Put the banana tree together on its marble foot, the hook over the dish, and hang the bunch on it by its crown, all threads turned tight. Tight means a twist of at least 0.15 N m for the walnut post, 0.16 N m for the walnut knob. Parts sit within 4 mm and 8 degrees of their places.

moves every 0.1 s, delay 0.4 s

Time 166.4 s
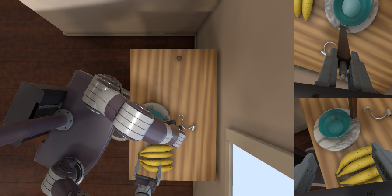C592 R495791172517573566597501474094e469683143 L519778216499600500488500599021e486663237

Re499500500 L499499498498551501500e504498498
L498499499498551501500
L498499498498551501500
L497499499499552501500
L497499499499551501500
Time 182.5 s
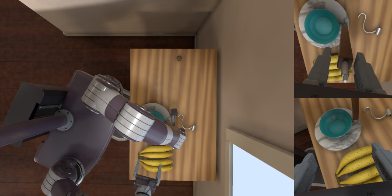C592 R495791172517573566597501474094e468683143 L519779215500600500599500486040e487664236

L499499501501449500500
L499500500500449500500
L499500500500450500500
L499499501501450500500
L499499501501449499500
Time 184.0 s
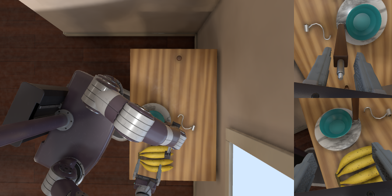C592 R495791172517573566597501474094e468683143 L519779215499600500406499535040e487664236

hold
L500500499
L501500499500500500460
L501499499
L500499500
hold
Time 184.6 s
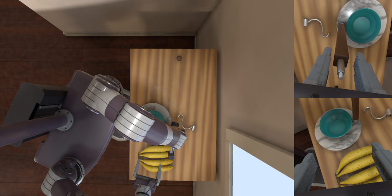C592 R495791172517573566597501474094e468683143 L519779215499600500404499528040e487664236

L499499500500503500500
L499499500500521500500
L499499500499541500500
L499499500499550500500
L498499500499551501500
L498499500499550501500
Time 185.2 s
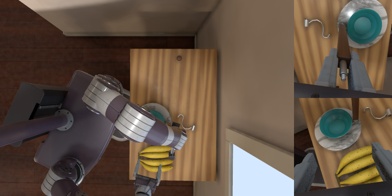C592 R495791172517573566597501474094e468683143 L520779214499600500404499530021e487664236

L498499500499550501500
L498499500499550501500
L498499500499551501500
L498499500499551501500
L498499500499550501500
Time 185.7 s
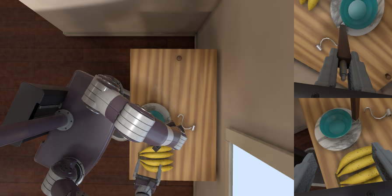C592 R495791172517573566597501474094e468683143 L520779214500600500464500593021e487664236

L498499500499550501500
L498499500499551501500
L498499500499551502500
L498499500499550502500
L498499500499550501500
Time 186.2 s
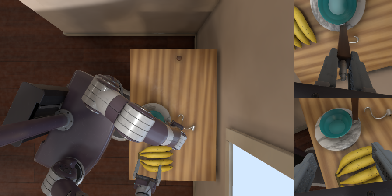C592 R495791172517573566597501474094e468683143 L520779214500600500557500582021e487664236

L498499500499550501500
L498499500499551501500
L498499500499551501500
L498499500499550502500
L498499500499551502500
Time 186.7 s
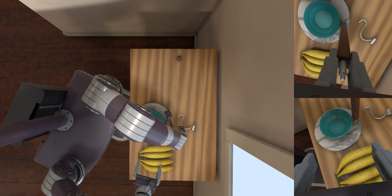C592 R495791172517573566597501474094e468683143 L520779214500600500600500498021e487665236

L498499500499551502500
L498499500499551501500
L498499501499550501500
L498499501499547501500
L498499500500529501500
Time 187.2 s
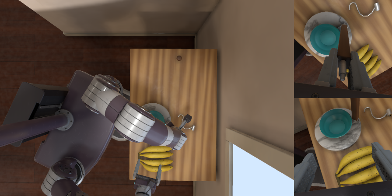C592 R495791172517573566597501474094e468683143 L520779214500600501554501416021e487665236

L498498500500510501519
hold
L499499500
hold
L500499501500496500500
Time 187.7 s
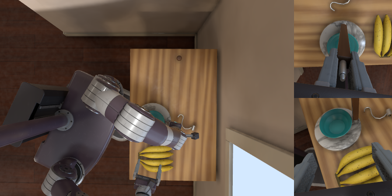C592 R495791172517573566597501474094e468683143 L520779214500600500473500404021e487665236

L499499501500478500500
L499499501501458500500
L499499500501451500500
L499499500501450499500
L499500500501449499500
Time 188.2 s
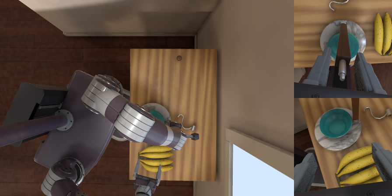C592 R495791172517573566597501474094e468683143 L520779214499600500474500403040e487665236

L499499500501449500500
L499499501501450500500
L499499501501454499500
L499499501500471499500
L499499500500490500500
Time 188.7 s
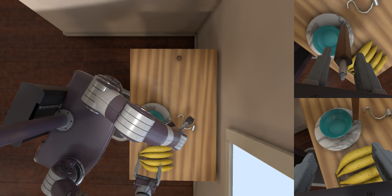C592 R495791172517573566597501474094e468683143 L520779214499600500560501420040e487665236

hold
hold
L499501501
L499502501500500500460
hold
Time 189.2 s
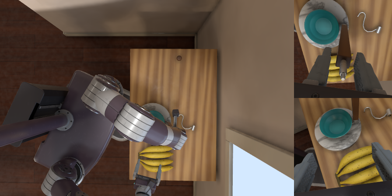C592 R495791172517573566597501474094e468683143 L520779214499600500596501473040e487665236

hold
hold
L499499500500504500500
L498499500499523500500
L498499500499542501500
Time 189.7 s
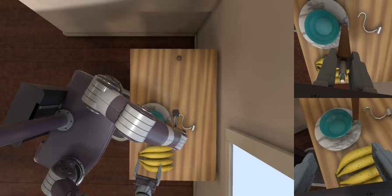C592 R495791172517573566597501474094e468683143 L520780214499600500596501473021e487665236

L498499500499550501500
L498499501499550502500
L498499500499536502500
L498499500499522501500
L499499501500516501500
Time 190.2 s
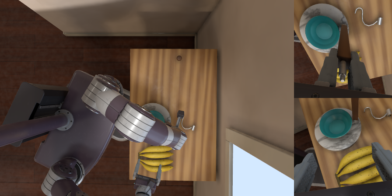C592 R495791172517573566597501474094e468683143 L520780214500600500581501442021e487665236

L499499500500514501500
L498499500500510501500
L498499500500507501500
L498499500500506501500
L499499500500500500500
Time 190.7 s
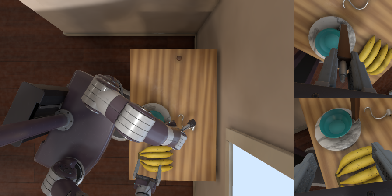C592 R495791172517573566597501474094e468683143 L520780214500600500532500405021e487665236

hold
hold
hold
hold
L499499500500499500527
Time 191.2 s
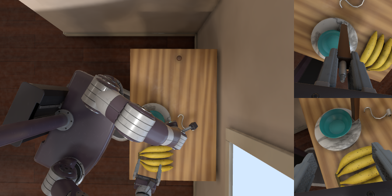C592 R495791172517573566597501474094e468683143 L520780214499600500522500402021e487665236

hold
hold
hold
hold
L499493501
L499485501
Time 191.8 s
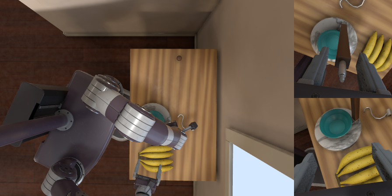C592 R495791172517573566597501474094e468683143 L520780214499600500523500403048e487665236

L499473501
L499462501500500500474
L508466508498497495500
L522477517495494489500
L535492525493492483500
L545506530492491479500
